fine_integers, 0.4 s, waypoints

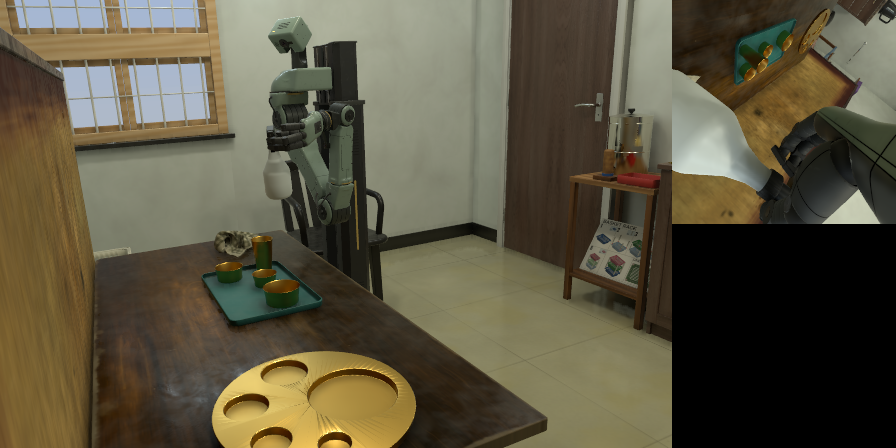R 267 376 1043, 95 -30 -6, 29 94 -20, 55, tips 20 16 149, 30 93 150, 9 88 150, -14 50 69. Base. Camera 719 1914 1185, -37 -89 -25, -92 40 -5
26658,37617,104259,884,16442,-3900,5526,2048,1610,14867,3048,9339,15006,890,8754,14995,-1355,5049,6915,0,0,0

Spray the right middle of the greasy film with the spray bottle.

25846,37890,96247,761,16444,-3914,4034,1861,2346,14794,3087,8854,15016,860,8468,14925,-1353,5053,6908,-1,0,4
